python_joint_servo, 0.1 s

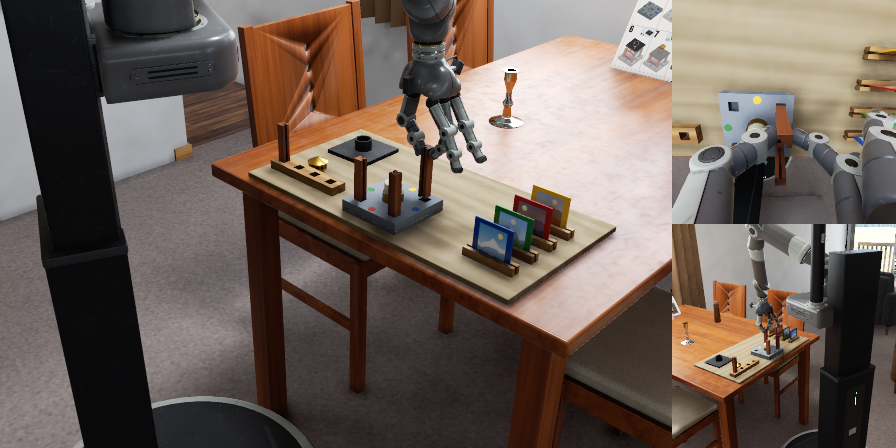R joints -37 56 -33 109 44 35 27, 556 68 155, 2 -6 -100, 39 -92 6, 12, tips 0 -18 175, 30 103 173, 0 17 178, -30 95 176. Torso joints 938. Base. Camera -96 -1181 765, 30 82 -49, 94 -35 -1
arm.servo_j([-0.645, 0.980, -0.569, 1.908, 0.759, 0.603, 0.470])
arm.gripper.move(0.012)
arm.move_thumb(0.000, -0.018, 0.175)
arm.move_index(0.030, 0.103, 0.173)
arm.move_middle(0.000, 0.017, 0.178)
arm.move_ring(-0.030, 0.095, 0.176)
torso.move(0.938)
base.move(0.000, 0.000, 0.000)

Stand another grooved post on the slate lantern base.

arm.servo_j([-0.646, 0.979, -0.566, 1.910, 0.764, 0.594, 0.468])
arm.gripper.move(0.000)
arm.move_thumb(0.000, -0.006, 0.171)
arm.move_index(0.030, 0.108, 0.170)
arm.move_middle(0.000, -0.003, 0.170)
arm.move_ring(-0.030, 0.096, 0.176)
